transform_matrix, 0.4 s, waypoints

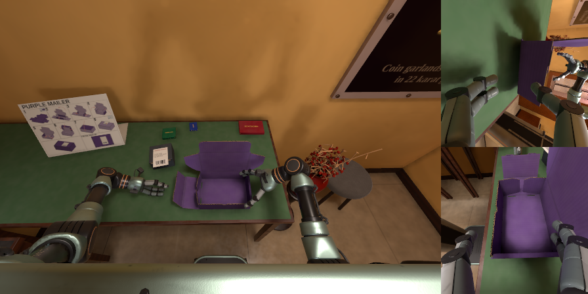R 423 -107 128, -2 71 -71, 100 2 0, 126, tips 0 -73 146, 12 70 147, -12 70 147. L 445 273 65, 1 -86 -50, 0 -50 86, 55, tips 0 36 146, 12 -35 146, -12 -35 147. Base. Head 0 53. Camera 128 1 817, 60 0 -80, 0 -100 0
right matrix: -0.012 1.000 -0.018 0.423 0.708 0.021 0.706 -0.107 0.707 -0.004 -0.708 0.128; gripper: 0.126; thumb: 0.000 -0.073 0.146; index: 0.012 0.070 0.147; middle: -0.012 0.070 0.147
left matrix: 1.000 0.004 0.013 0.445 0.013 -0.503 -0.864 0.273 0.003 0.864 -0.503 0.065; gripper: 0.055; thumb: 0.000 0.036 0.146; index: 0.012 -0.035 0.146; middle: -0.012 -0.035 0.147
base: 0.000 0.000 0.000
head: 0.001 0.924

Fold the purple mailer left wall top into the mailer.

right matrix: -0.015 1.000 -0.011 0.428 0.730 0.018 0.683 -0.108 0.683 0.002 -0.730 0.125; gripper: 0.115; thumb: 0.000 -0.067 0.146; index: 0.012 0.064 0.147; middle: -0.012 0.064 0.147
left matrix: 1.000 0.005 0.012 0.450 0.013 -0.503 -0.864 0.256 0.001 0.864 -0.503 0.054; index: 0.012 -0.036 0.146
